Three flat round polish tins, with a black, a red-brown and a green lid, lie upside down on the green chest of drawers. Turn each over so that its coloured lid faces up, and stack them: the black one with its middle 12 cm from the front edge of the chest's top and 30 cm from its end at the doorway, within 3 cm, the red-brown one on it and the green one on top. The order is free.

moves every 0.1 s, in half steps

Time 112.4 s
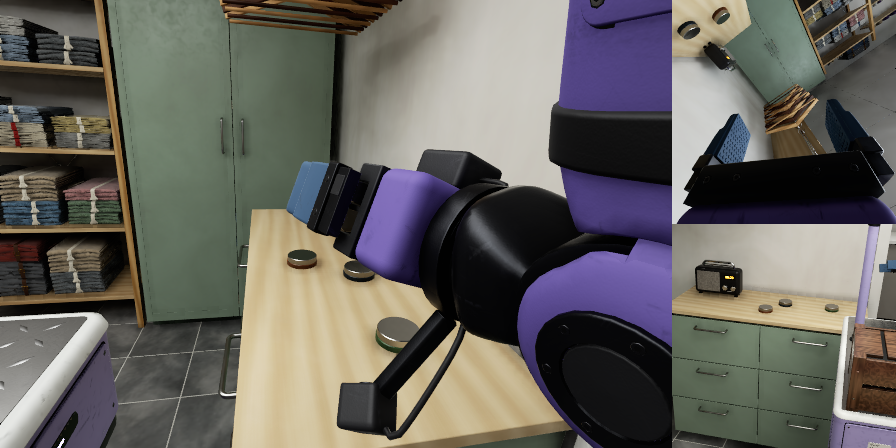C516 R506517319454507588417463459094e499413264

R497498500
R499502509
R501506523
R502516548500496493500
R502526576502490484500
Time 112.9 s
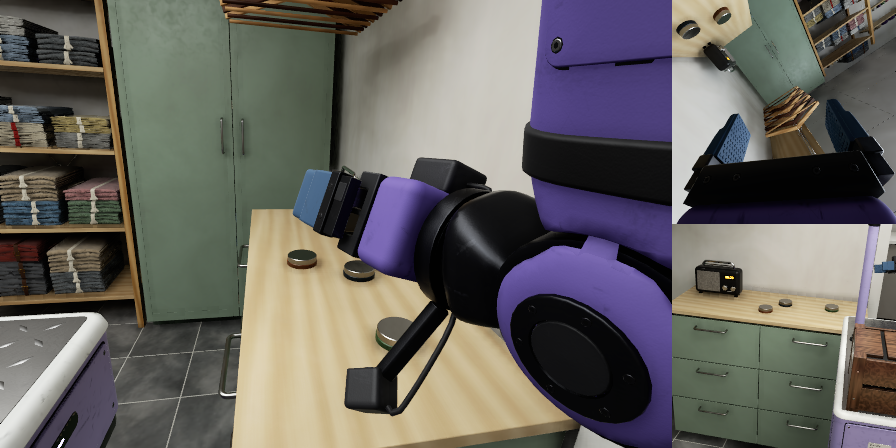C516 R506520327452509587416466457094e500415267

R501534597504480471500
R502540603503472458500
R503542606505466449500
R503542601505462445500
R503544601506460440500
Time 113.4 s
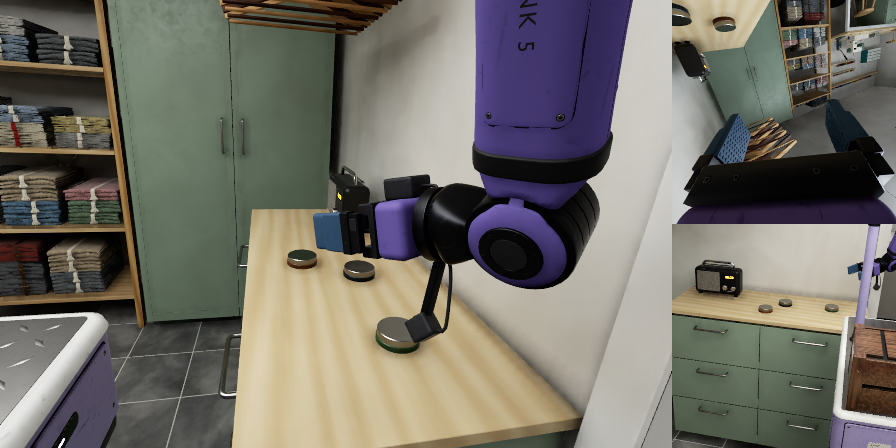C516 R507531354435529570427504431094e503423285

R503544598506462440500e487526577
R505542595507462443500e484526577
R506544598505462442500
R508546595505464442500
R509548597506462440500
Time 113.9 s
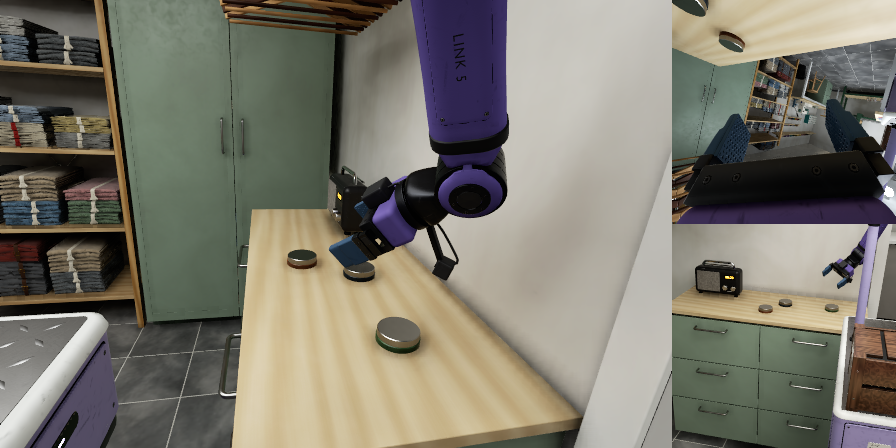C516 R508545381437560549470539413094e499431305

R510546596506460440500
R510544591507462443500
R511546594506462440500
R513546588506462440500
R513544588506460437500e448538576
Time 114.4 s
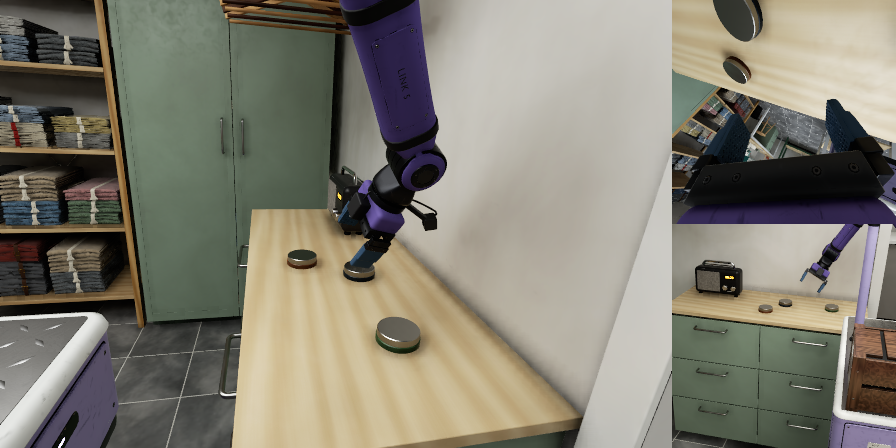C516 R511558407461586534529547416094e489441325

R516544581507460439500e444538571
R514542579507458436500e445540566
R516540571507460436500e448538559
R514536567507462439500e447538553
R514534559508462441500e450540548
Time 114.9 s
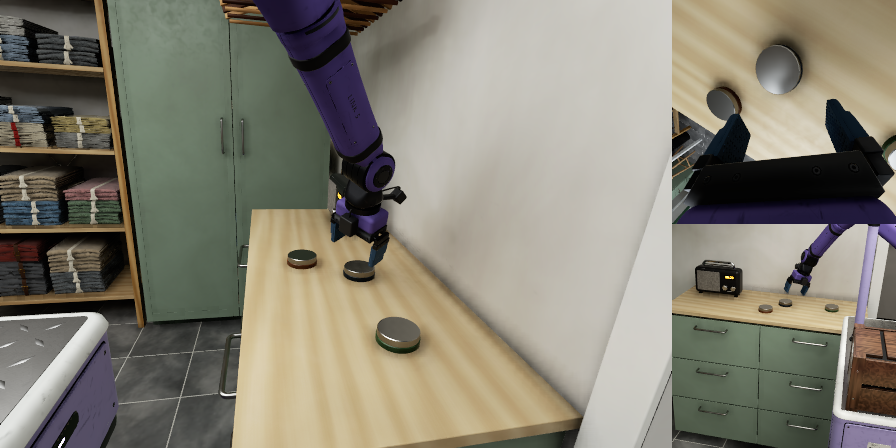C516 R515569428501594534578521441094e475452342

R514532549506468450500
R513530539504476461500
R509526529503484472500
R507520515503492485500
R504512505
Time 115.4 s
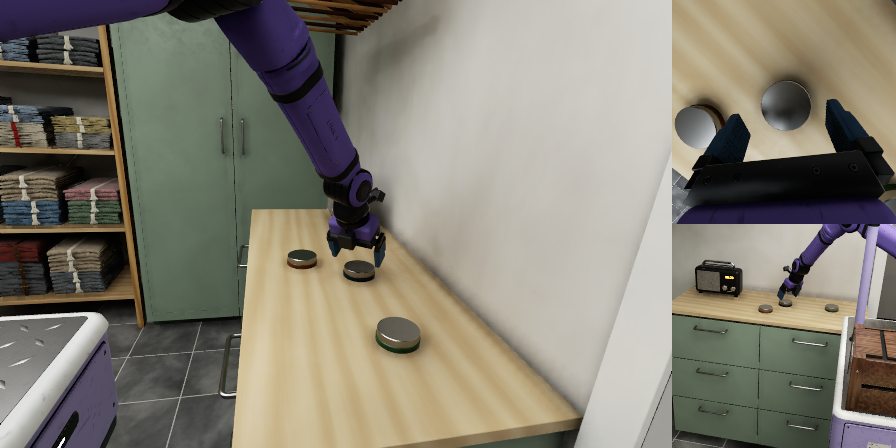C516 R517577437519590540590500457094e467462350

R504502501501500498500
hold
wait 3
R499496494
R499494494
hold
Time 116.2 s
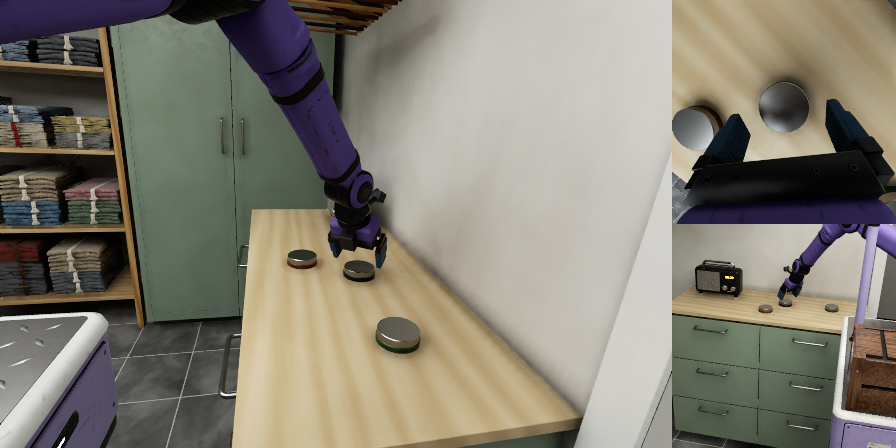C516 R518577437519590540590500457094e468462350

hold
hold
R497502500
R499510504
R501522508
R505530511
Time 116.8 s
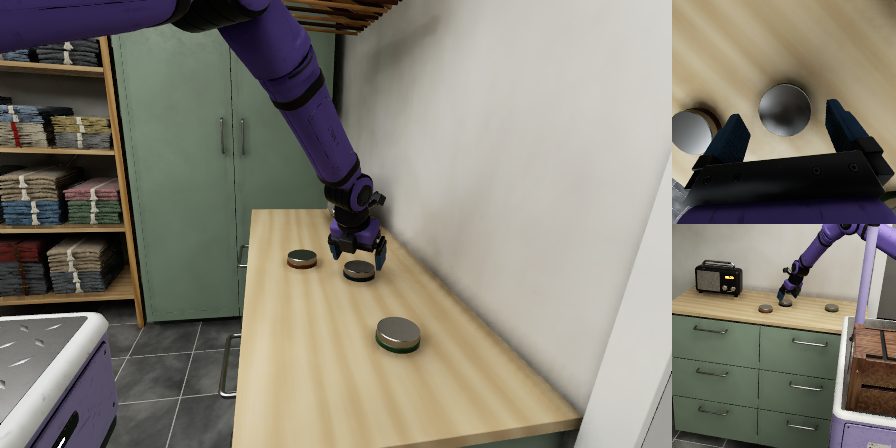C516 R518580438519590540590500457094e468465351

R505530511
R505524511
R503516507
R500508503
R500500500
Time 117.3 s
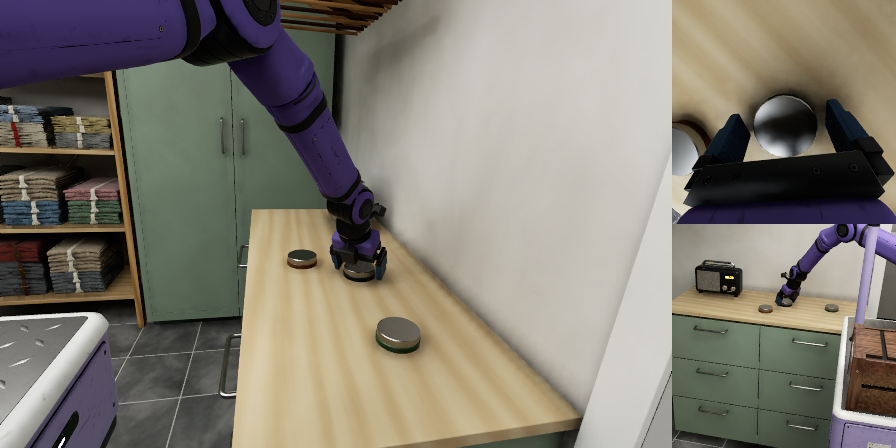C516 R519586441519590540590500457094e469472353

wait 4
R497496500
hold
hold
hold
R498498499498500499460
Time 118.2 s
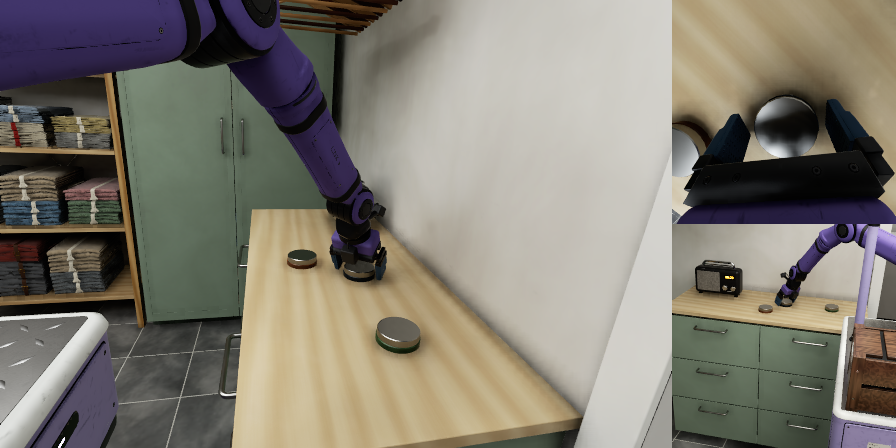C516 R519586441519590540590500457094e469473353

R498498499498500499460
R498496499500500500460
hold
hold
hold
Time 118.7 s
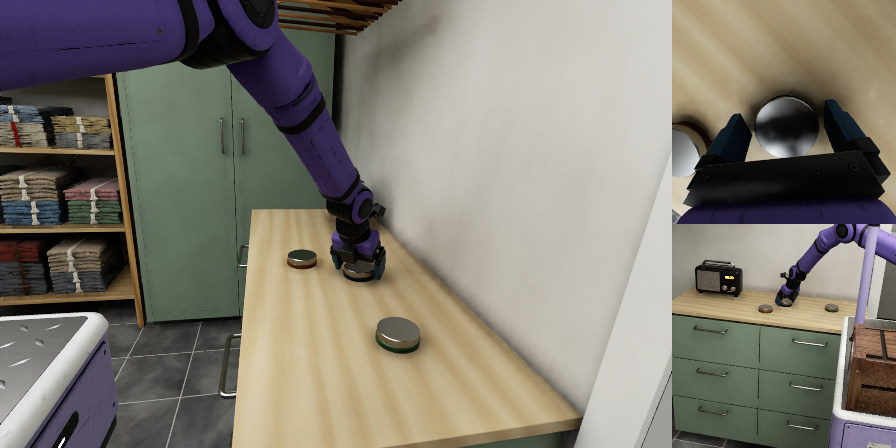C516 R519586441519590539590500457079e468473354

R500498497500500500460
R500498497500500500490
R496490495500500500490
R495474489497500500490
R488462476485498507500
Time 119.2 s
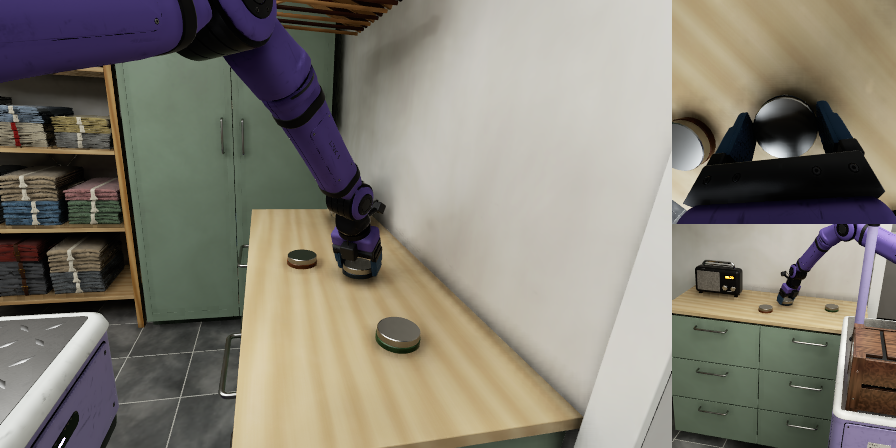C516 R519583440518591537590500457074e468471353

R478458459465496514500
R471464445452496519500
R468472438445496522500
R468482432442496522500
R464486427442496522500
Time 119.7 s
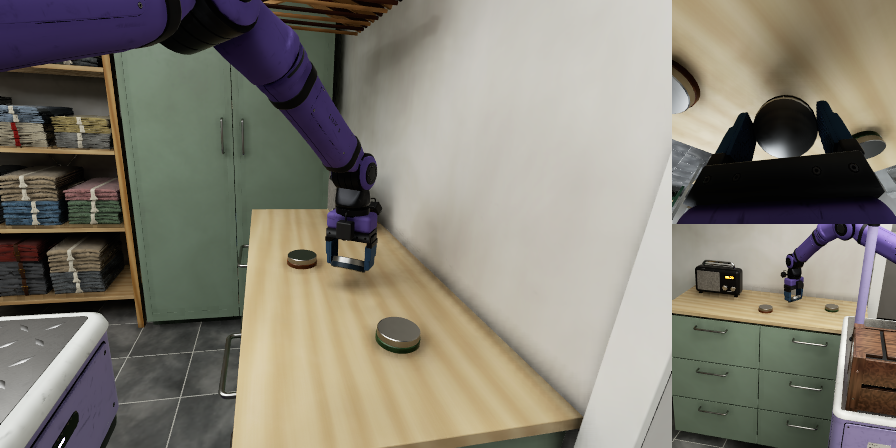C516 R511576424501600493592497462074e463469354

R462490423442496522500
R459494416441494524500
R459498416441494524500
R460500419441496524500e497550515
R460504419441496524500e497558515
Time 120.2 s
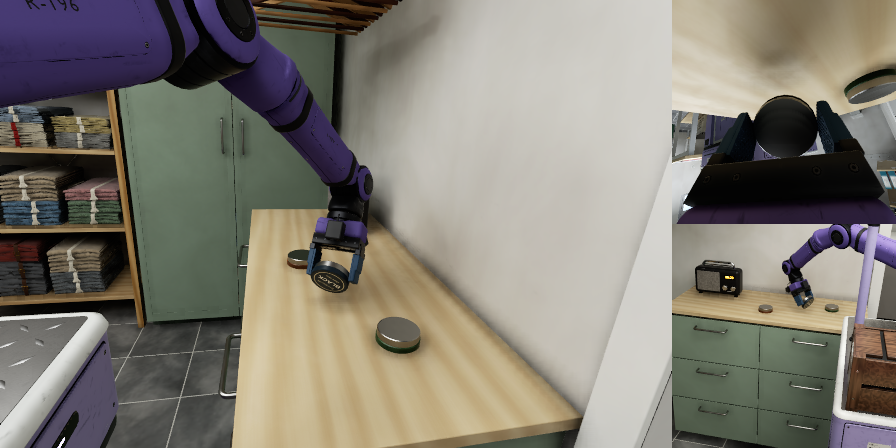C516 R501576402483580442595496468074e463477357

R460506422441496524500e499560514
R463510424442496522500e501564513
R464514427444496523500e499566512
R470516439457496518500
R477520454475498511500
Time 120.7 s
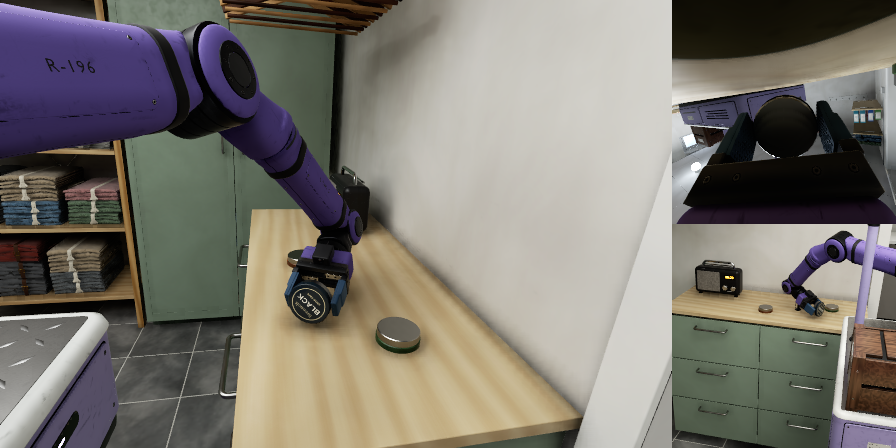C516 R493579384475541412596500472074e462491360

R484518471486498505500
R492512487
R496506495500500500500
hold
hold
R498498499
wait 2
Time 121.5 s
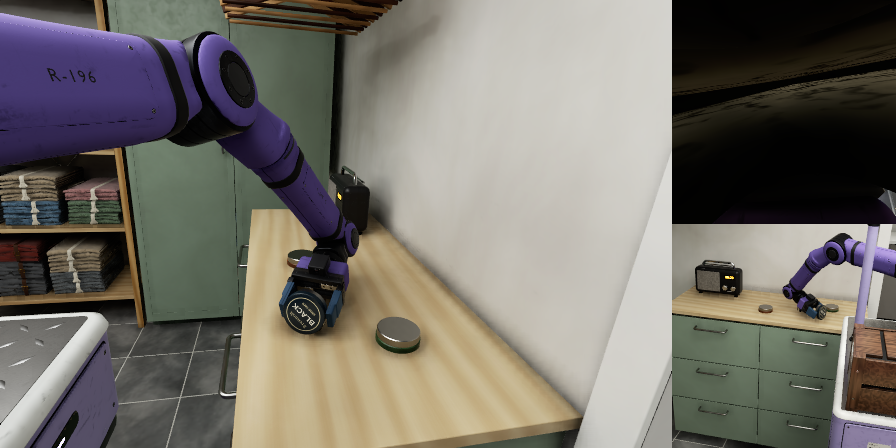C516 R492582382475538411596500473074e461494360

R498498499500500500500
hold
hold
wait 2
R500498497500500500520
hold
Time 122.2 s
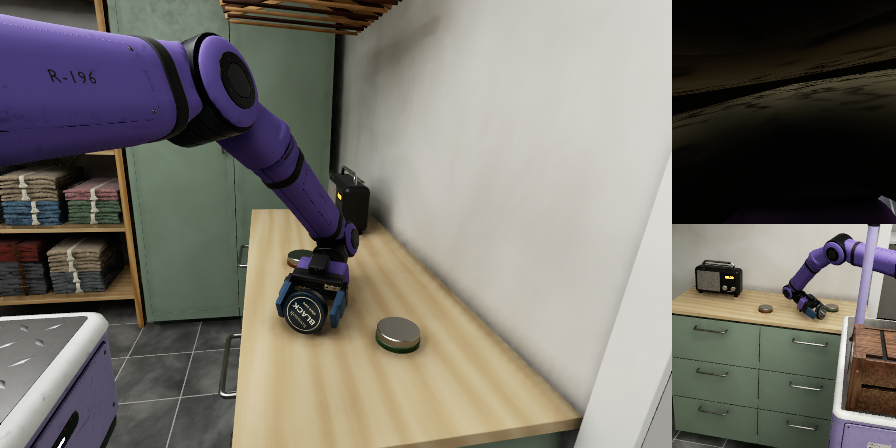C516 R492582381475537411596500473093e461494360

hold
hold
R498496499503500500500
R497496498507500497500
R497496498514500495500
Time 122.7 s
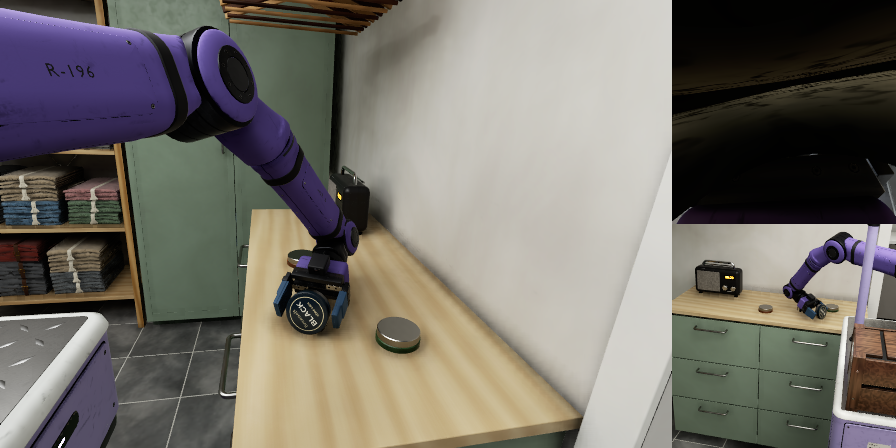C516 R492582381475541412596500473094e461493360

R498494499526500492500
R498494499535500489500
R498492499548500485500
R500494497553500484500
R500492497555500483500
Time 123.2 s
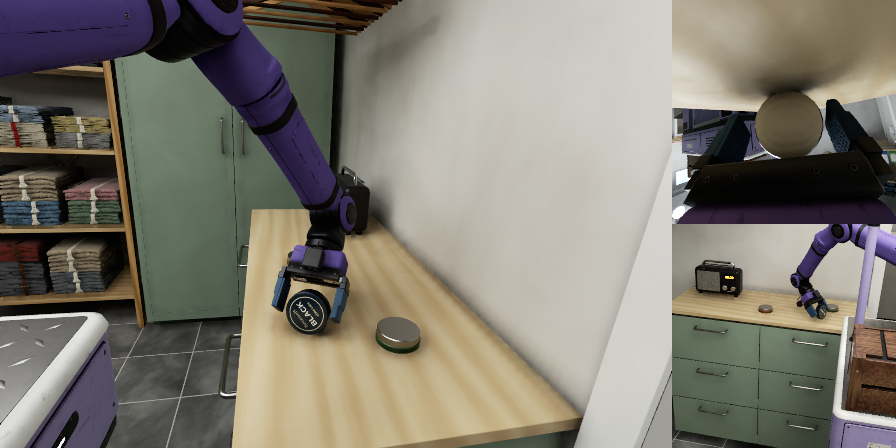C516 R492581381482574435596500473094e458471356

R498494496552500483500
R498492496555500483500e484408464
R498494496555500483500
R496496495553500484500
R497500493553500484500
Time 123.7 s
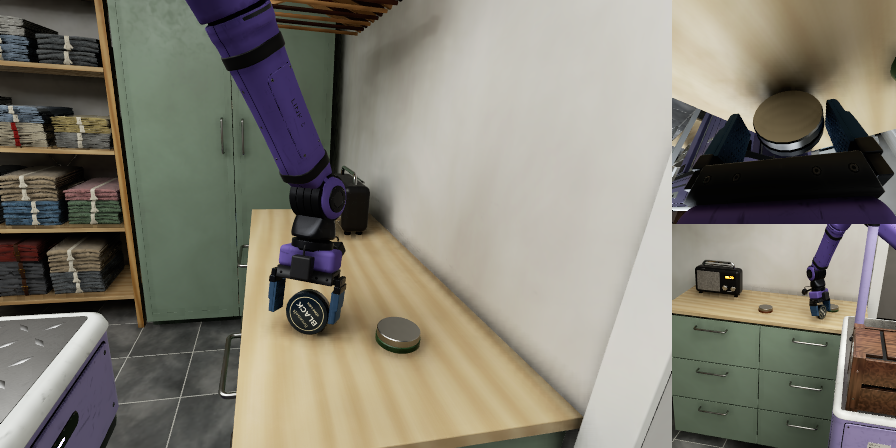C516 R491581380494598479596500473094e456447346

R499500494552500483500
R499500494552500483500
R501500496548500485500
R501500496542500486500
R499502494535500489500
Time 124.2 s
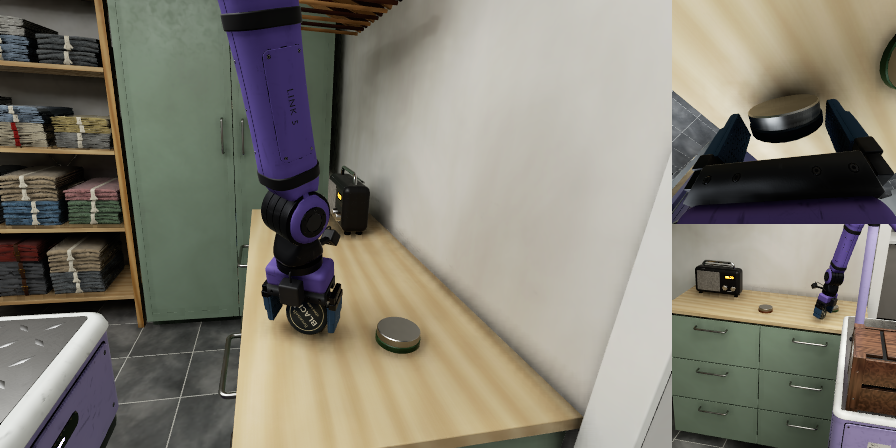C516 R491582379507597523596499473094e470436333

R500500497527500493500
R498500499519500494500
R498498499511500495500
R498498499506500499500
hold
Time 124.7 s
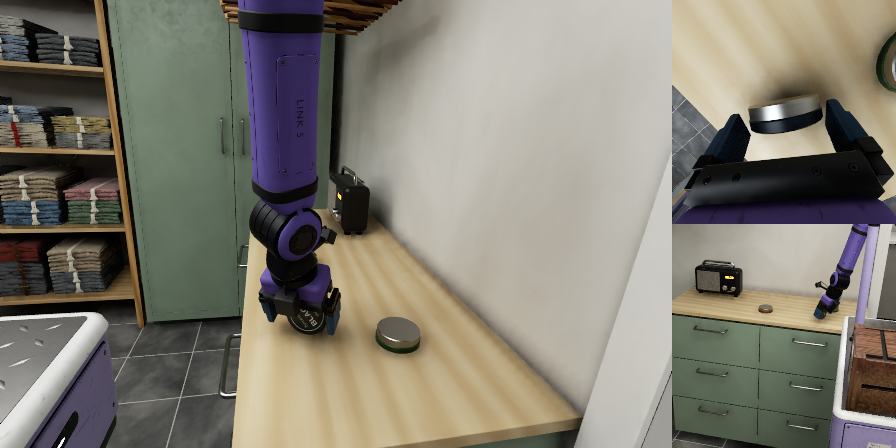C516 R491582379510593535596500473094e482436326

hold
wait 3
R498500499
hold
hold
R498498499500500500460
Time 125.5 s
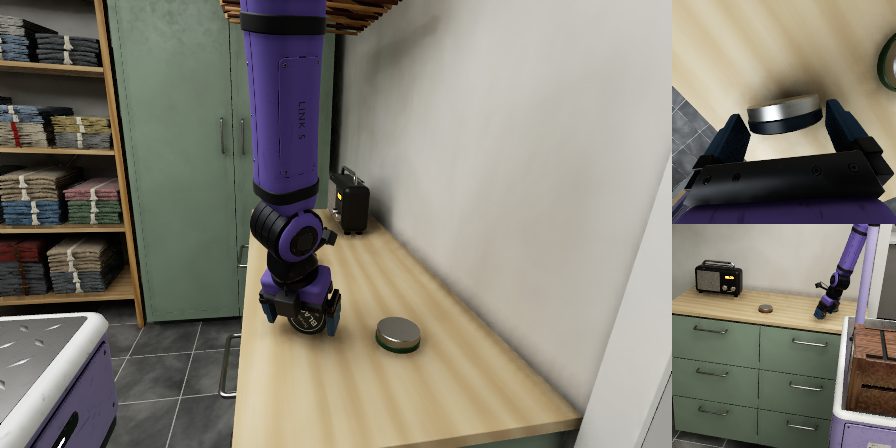C516 R491582379510593535596500473094e483437326

R498498499500500500460
R498498499500500500460
R498498499500500500490
R498498499500500500490
R499492502497500500490
R498484503492500501500
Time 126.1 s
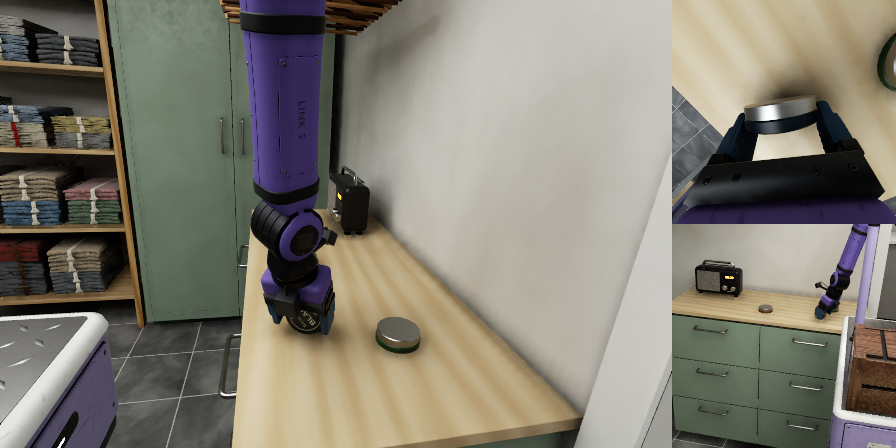C516 R491582379510594534596500473073e482436327

R498478506482500504500
R497478508469498509500
R496482509456498513500
R495482514451498514500
R495484514449498513500
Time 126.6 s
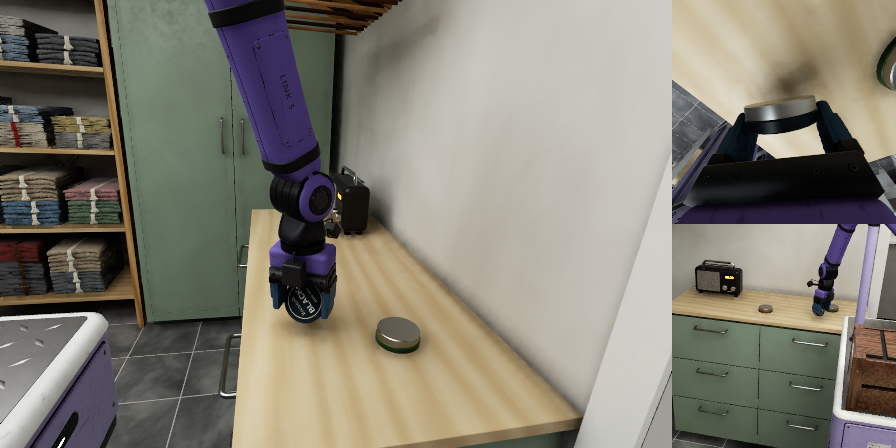C516 R491577381501600503597500474073e459436338

R497488515448498514500
R497492518447498516500
R500494517448498514500
R499496519448498514500e494590550
R498498520447498516500
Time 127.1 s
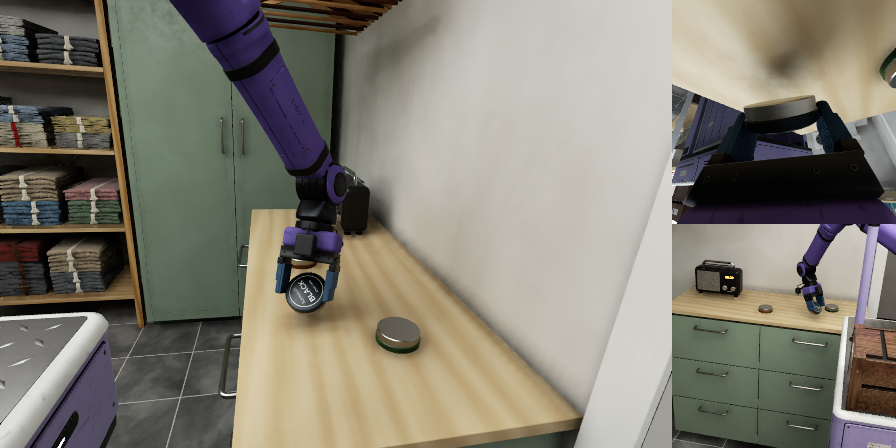C516 R491575387489589455597500476073e452455352

R496502519447498516500
R500506517447498516500
R499512519449498515500
R499520522452498515500
R500526517463498510500
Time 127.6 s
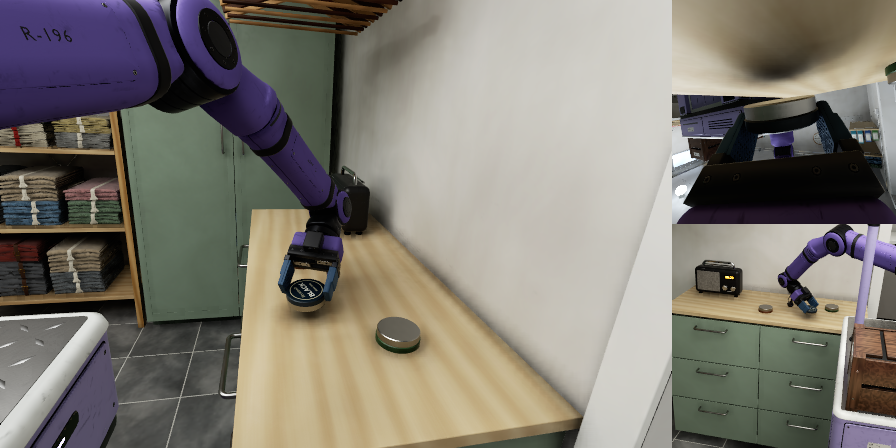C516 R490578393481555419597501477073e457488361

R499532509481500506500
R498526503
R500516500500500500500
R500508497
hold
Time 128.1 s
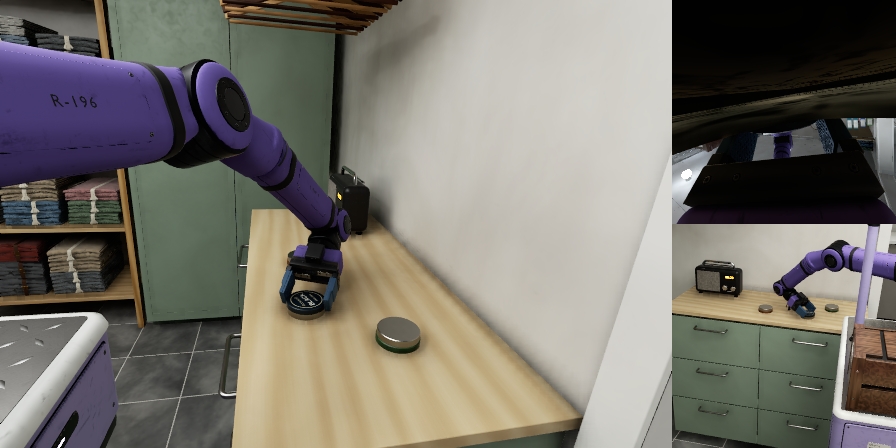C516 R490583395480547414597501477073e459501361

hold
R498498499
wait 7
R498498499500500500521
hold
hold
hold
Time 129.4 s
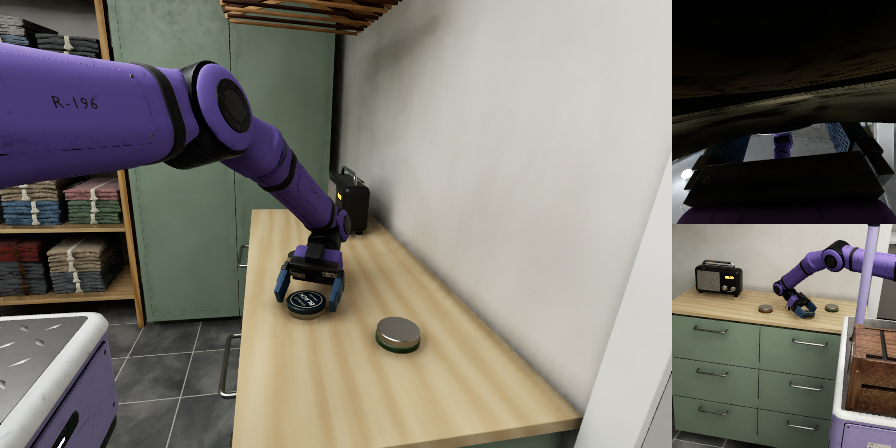C516 R490583395480547414597501477094e459501361

R500494497
R498484499
R497472508504500498500
R492462524516500495500
R491460540530500492500
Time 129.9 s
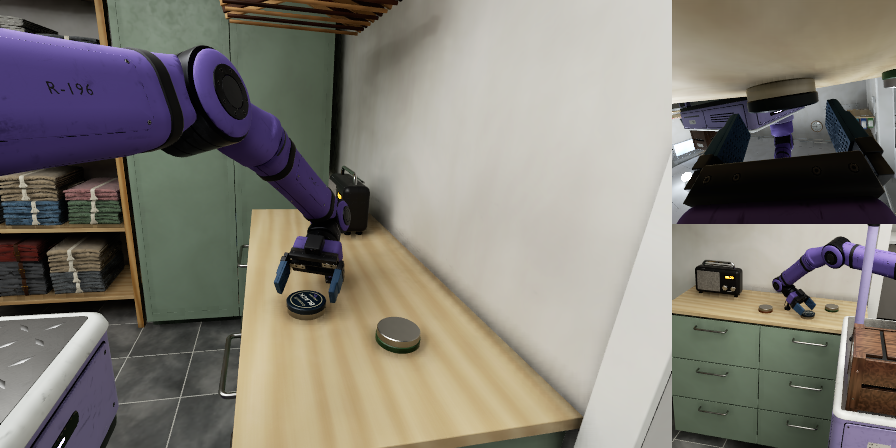C516 R490578398480552417597500477094e458496361

R490466552543500489500
R489478559552502486500
R490486565556502484500
R491490570556502484500
R489494573556502484500
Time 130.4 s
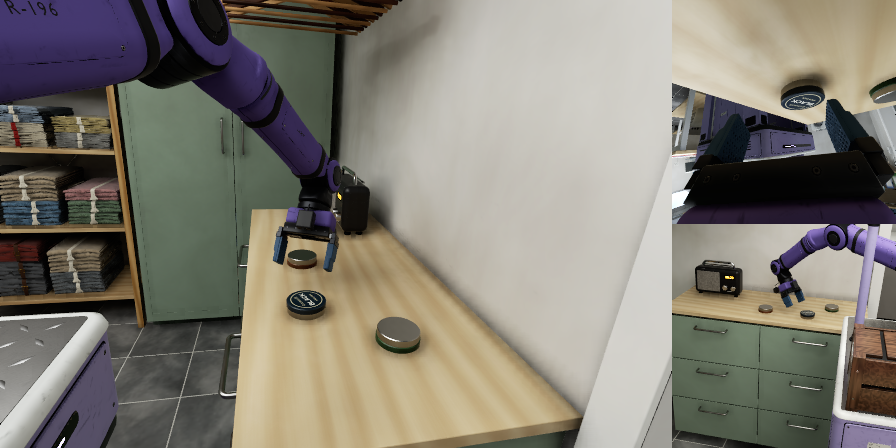C516 R487573415488586450597500476094e454476359

R488498575556502484500
R489500576556502484500e473458493
R491502575556502484500
R491504570556500484500
R492506569555500485500
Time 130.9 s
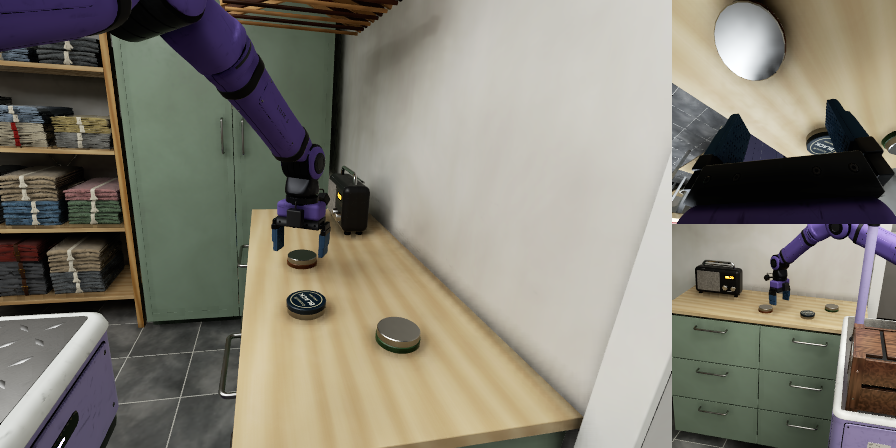C516 R484574435501600500597499475094e448465357

R497508559551502485500
R496508549547502487500
R496510539538500488500
R499512532530500492500
R499512522519500494500
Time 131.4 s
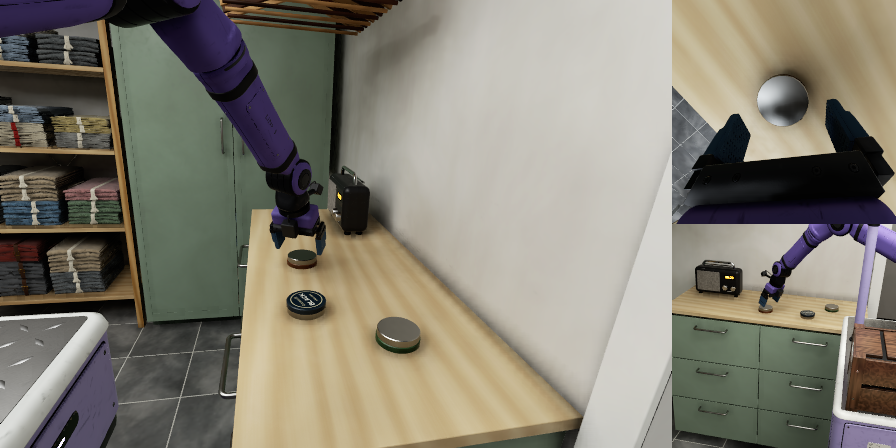C516 R483577449511592538597500474094e448463356

R500512510510500497500
hold
hold
hold
R498498499
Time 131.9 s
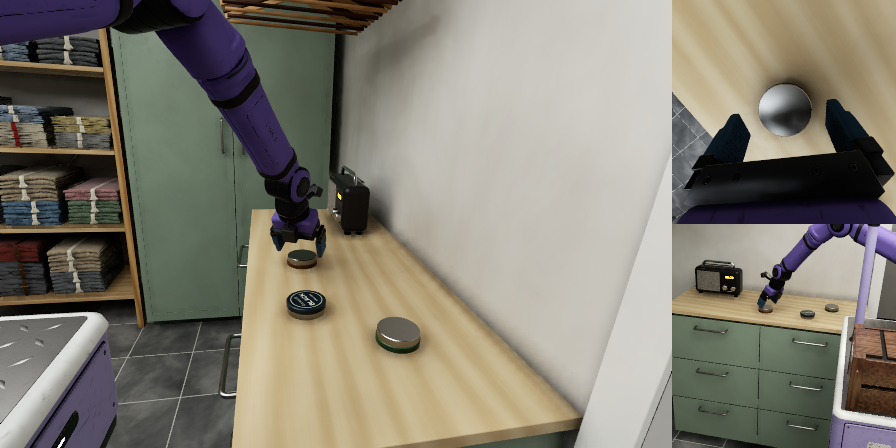C516 R483579451512590542597500474094e449465356

hold
R499502502
R500506503
R503516507
R503520510
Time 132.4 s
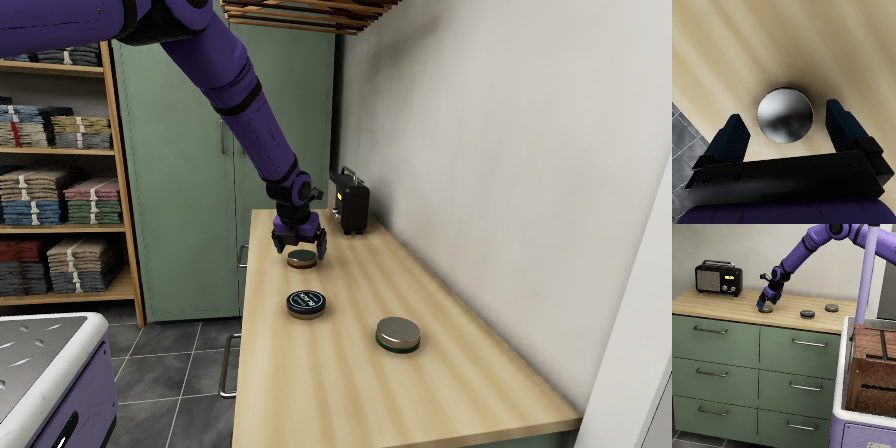C516 R484583452512590542597500474094e450468357

R501522508
R501516508
R501512506
R500504503
hold
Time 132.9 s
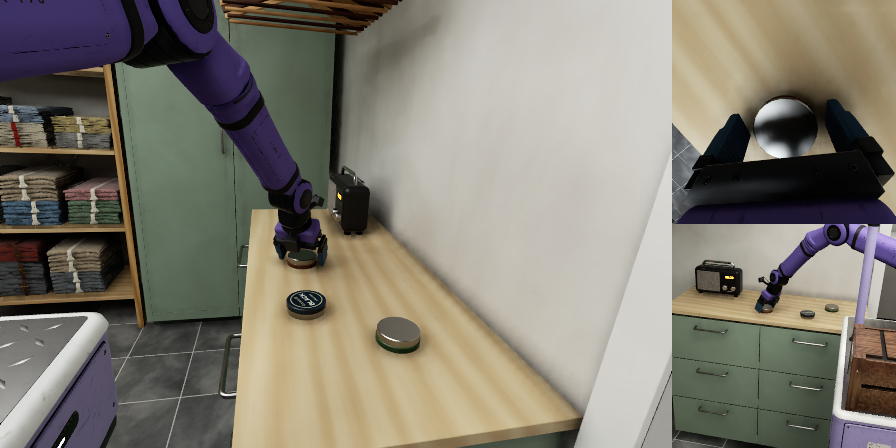C516 R484586454512590542597500474094e450473359

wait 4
R498496496
hold
hold
R498496499500500500460
R498496499500500500460
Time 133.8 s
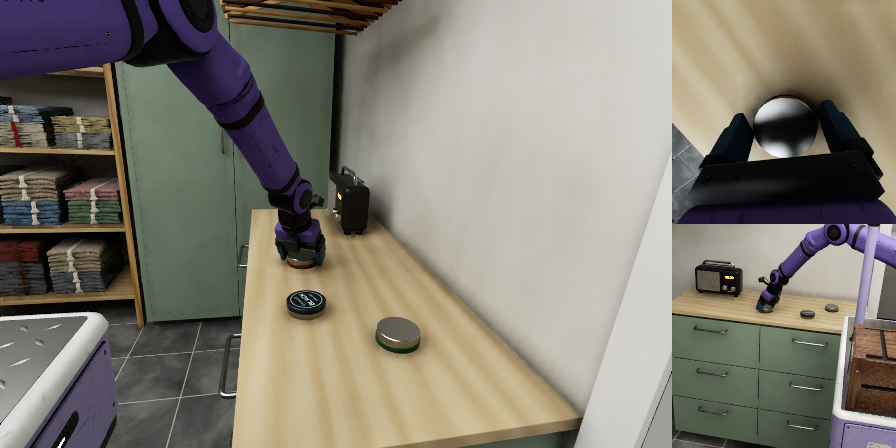C516 R484586454512590542597500474074e450473359

R498496499500500500460
R500498497500500500490
R500498497500500500490
R499486494500502500490
R499470492
R501450471490500503500
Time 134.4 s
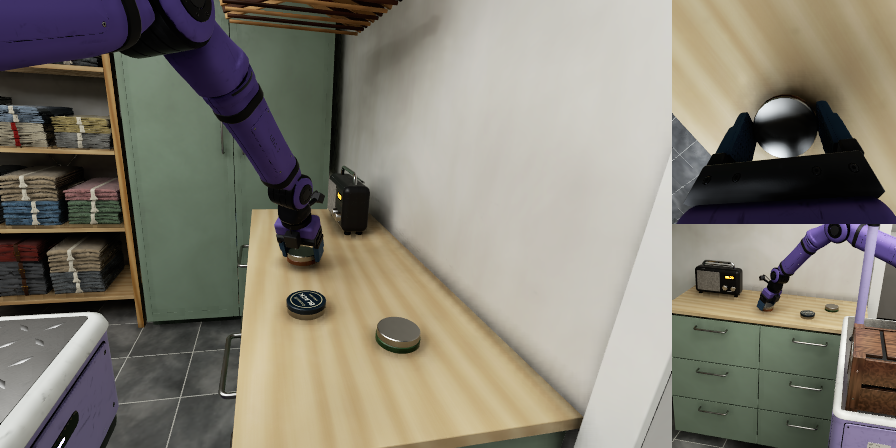C516 R485582453511591541596500473073e450470358

R505436442475498507500
R507440421463500510500
R510452408452500515500e492464487
R510468401447500516500
R508474393445500515500
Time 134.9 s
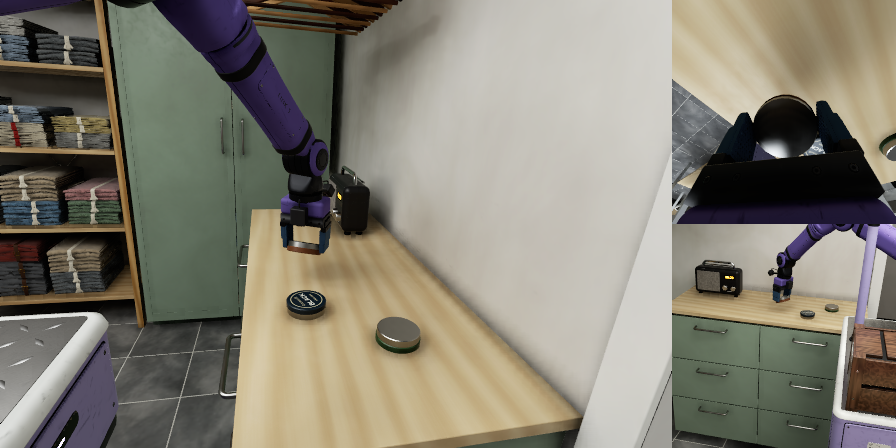C516 R488570430501600502596500473073e449458354

R510480387448500514500
R513484383449500515500
R511490382449500515500
R511496382449498515500
R512500381449498515500e514516505
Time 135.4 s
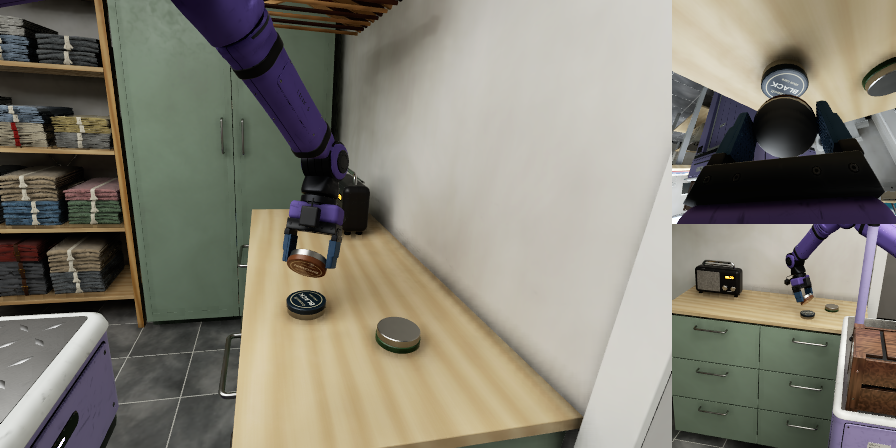C516 R492568399489590458597500474073e453456352

R513504379448500514500e513524507
R511508382448500514500e516530509
R510510387449500515500e519538511
R510516387447500516500
R511522392447500516500
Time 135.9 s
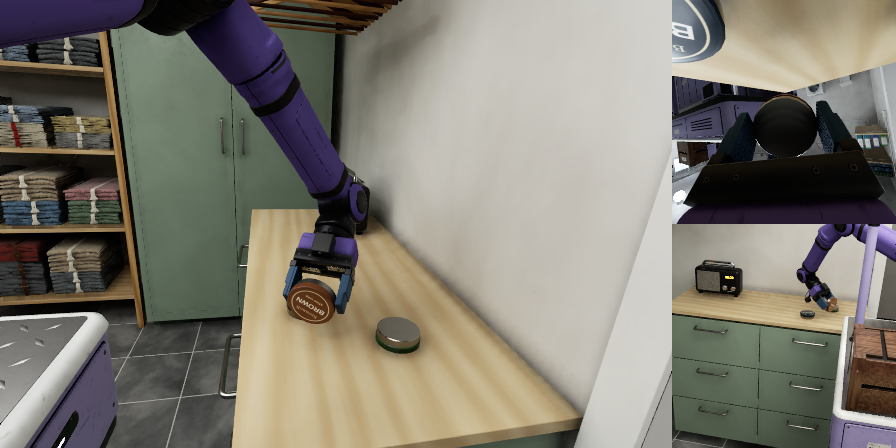C516 R496571368479558421597500474073e457464354

R511530399453500513500
R508536410466500510500
R506536433481498506500
R504534461e504532508
R500526480497500500500
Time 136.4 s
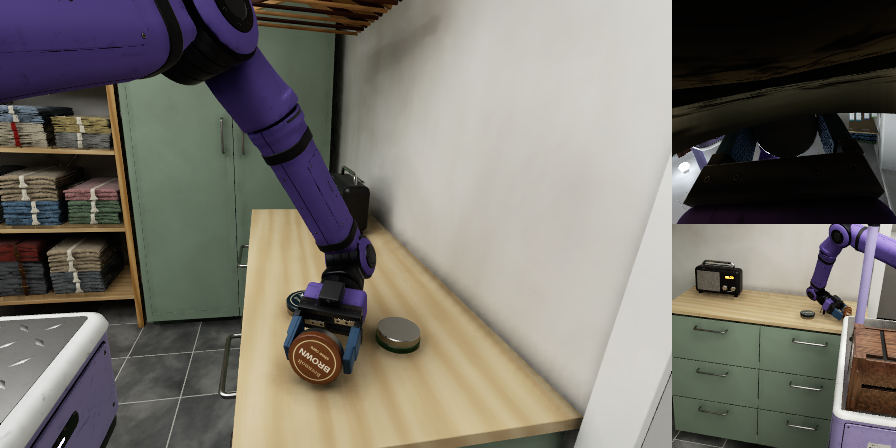C516 R498581351476538411597500474073e462476357

R497514493
R500506497
R498502499
hold
hold
R498498499500500500500
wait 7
R498498499500500500521
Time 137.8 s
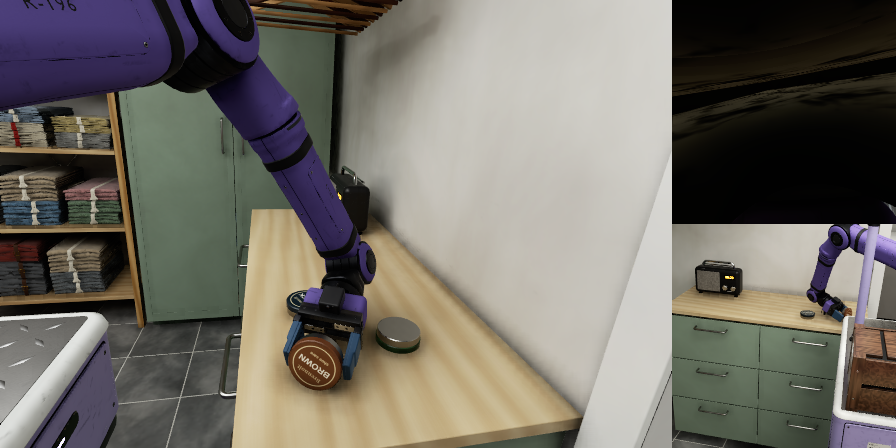C516 R498582350476537410597500474073e462478357

hold
hold
hold
hold
R500498497506500499500
R498496499512500497500
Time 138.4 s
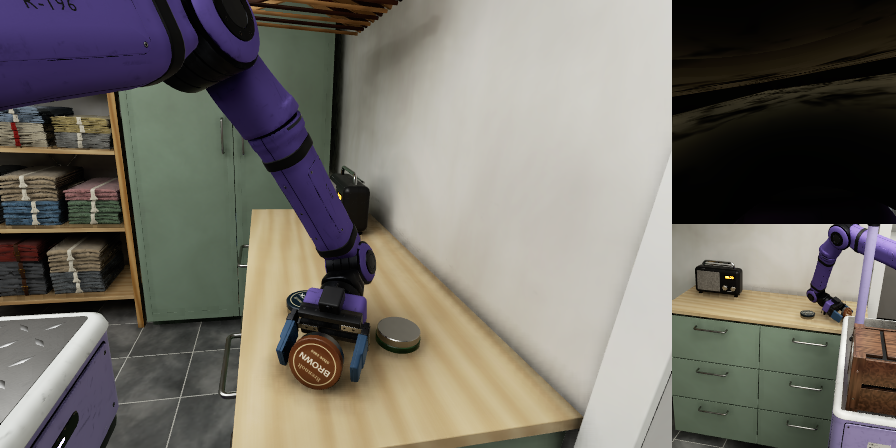C516 R498582350476538411597500474094e462477357

R498494499522500494500
R497496498533500489500
R500494497542500486500
R500492497551500485500
R498492496553500484500
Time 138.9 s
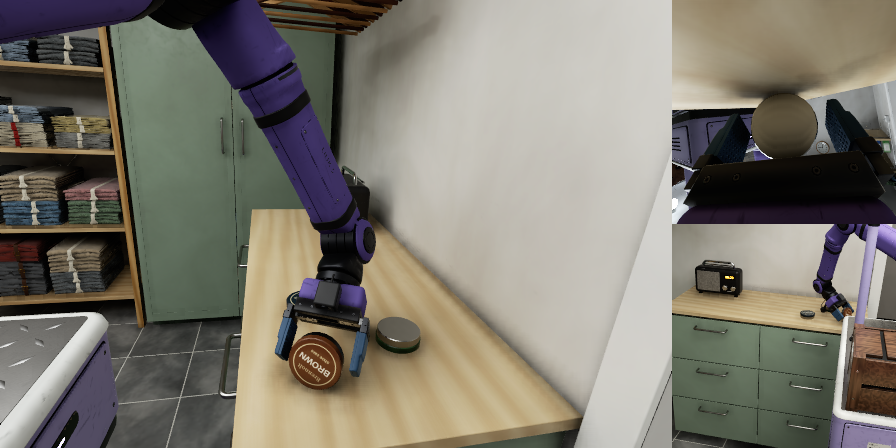C516 R498581350481567429597500474094e461460351

R498492496553500484500
R498494496553500484500e501420454
R499496494553500484500e509428450
R499498494553500484500e524432443
R499498494553500484500e541438436
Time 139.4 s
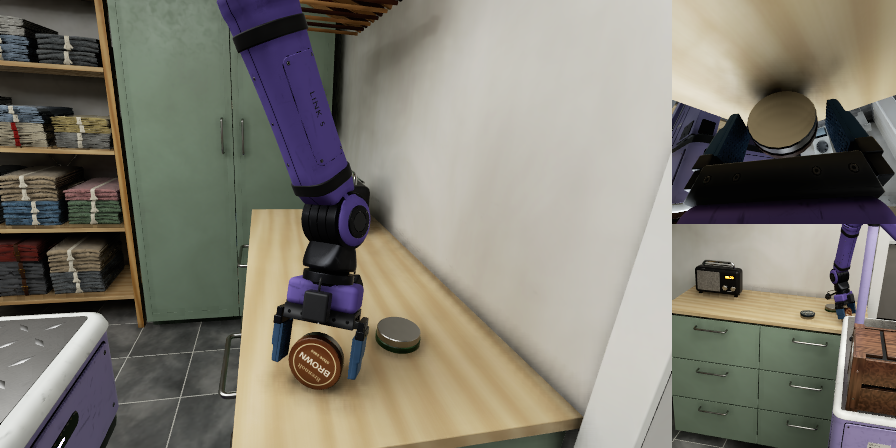C516 R498580349492595470597500474094e464439338

R497500493552500486500e558450431
R497500493552500486500
R500502493548500485500
R501502496541500488500
R501500496535500489500
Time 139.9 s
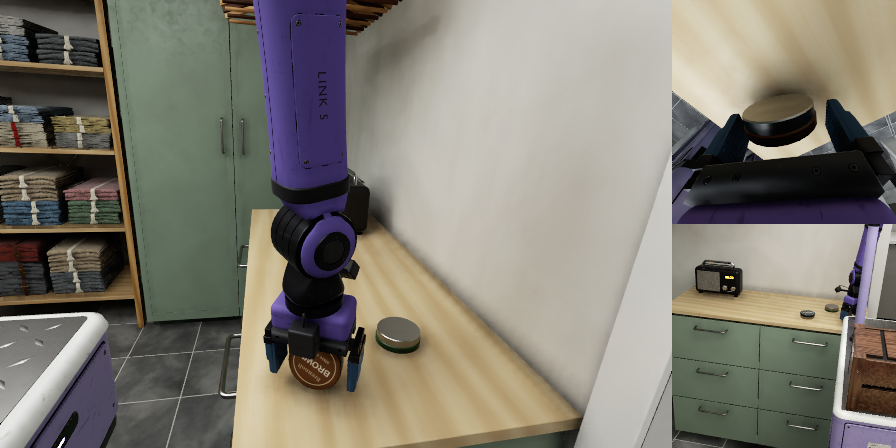C516 R498581348504599515597500474094e486430317

R500500497531500491500
R498500499524500495500
R498502499515500496500
R497500500508500499500
hold
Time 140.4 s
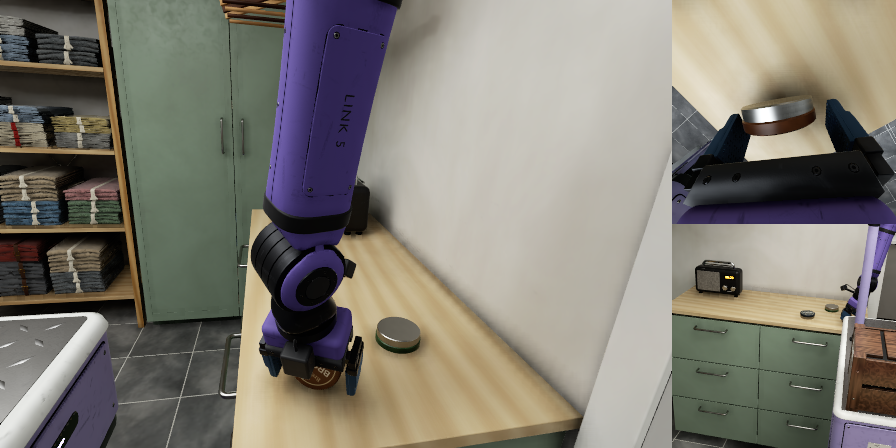C516 R498581348509594533597500474094e501433305

hold
R498500499
hold
hold
hold
R496500502
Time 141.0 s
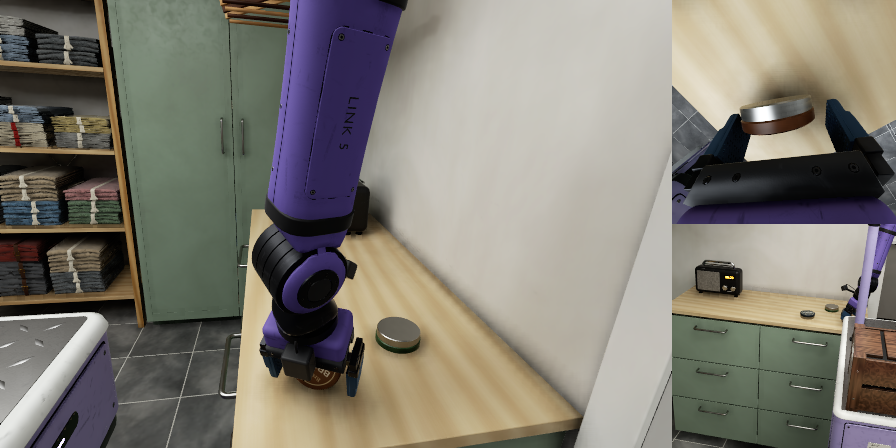C516 R498582347509594533597500474094e502434304

hold
hold
hold
R498498499500500500460
R498498499500500500460
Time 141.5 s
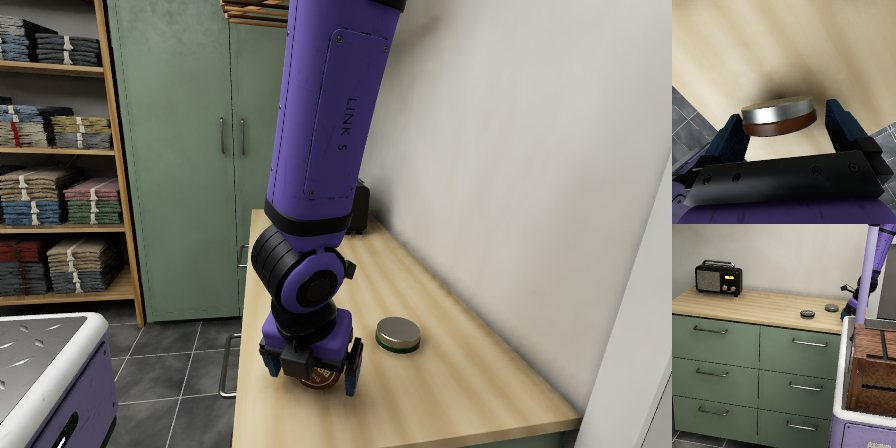C516 R497582348509594533597500474084e502434305

R500498500500500500460
R500498500500500500490
R498492503498500499490
R496482509494498501490
R494478515486498502500
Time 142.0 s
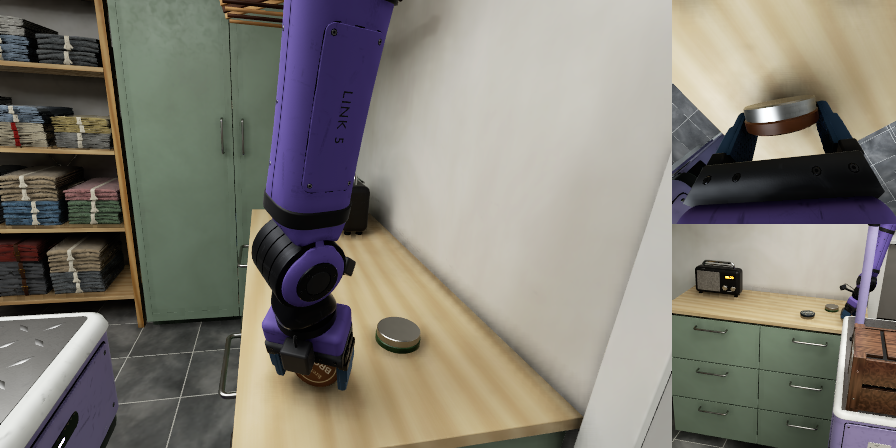C516 R497580349508594532597500475073e499432306

R496480519478498504500
R494482525472496504500
R494482525469496505500
R492482529466496505500e383502583
R493484530466498505500e400514573
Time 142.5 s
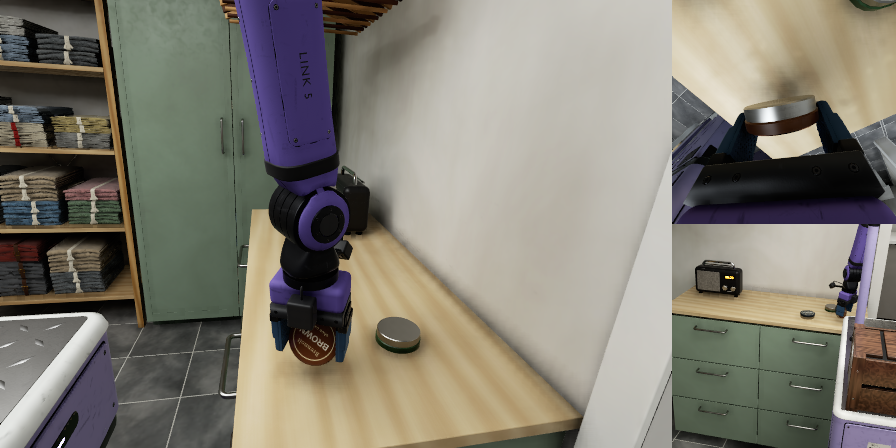C516 R496576355503600507598498478073e471428325

R494484535459496505500e406530575
R493484547451494506500e411548579
R491482557444494509500e424566581
R490484562444494509500
R490488562444492509500
